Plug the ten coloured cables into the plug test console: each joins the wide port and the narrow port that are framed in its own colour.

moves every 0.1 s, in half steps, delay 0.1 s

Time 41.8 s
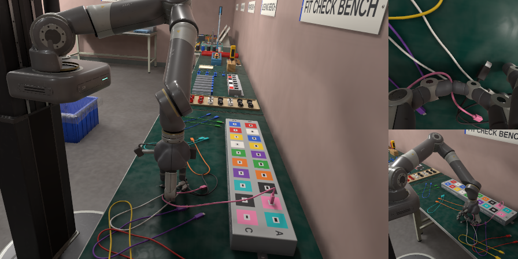C523 R492625425501600501499499600000t500487658i530594676m500505660r470598674e486500505

R500520508
R501516510
hold
R500516508
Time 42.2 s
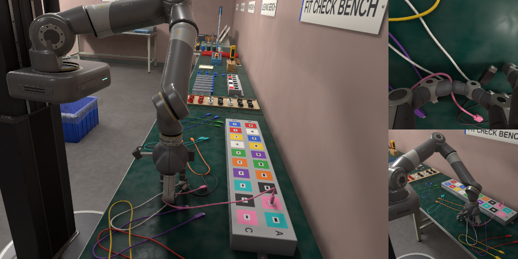C523 R491626425502600504500496600000t500487658i530594676m500505660r470597675e487499502

Rt500506496i500504498m500490493r500501500
Rt500497498i500514493m500503497r500506497
Rt500487501i500522487m500517499r500514492
Rt500484500i500521487m500521500r500517490
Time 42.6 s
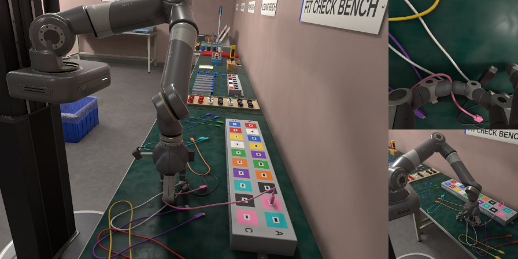C523 R491626425502600505500495600000t500486657i530602672m500507659r470600674e487499501

Rt500484501i500516489m500520501r500517489
R500502500t500492501i500511491m500510501r500514490
Rt500497500m500503500r500514489
Rr500508494
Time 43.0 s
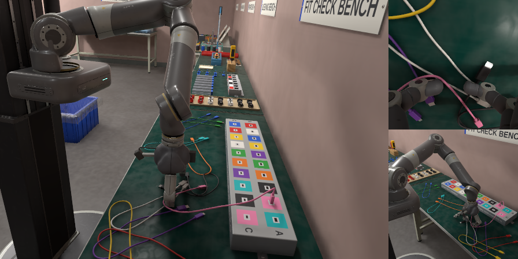C523 R491628426500600500499500600033t500471658i530622659m500527660r470620661e486501505

Ri500503497m500499500r500503497
Ri500503497
Ri500503497
hold
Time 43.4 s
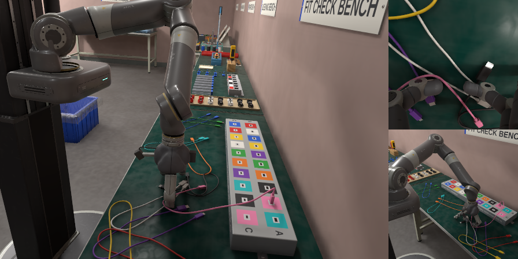C523 R491628426500600500499500600032t500471658i530619662m500527660r470621660e486501506

R500492500i500503497r500503497e498500504
R500478500i500503497r500503497e494488506
R500468500i500503497r500503497e492480506
R500466500r500503497e492480506
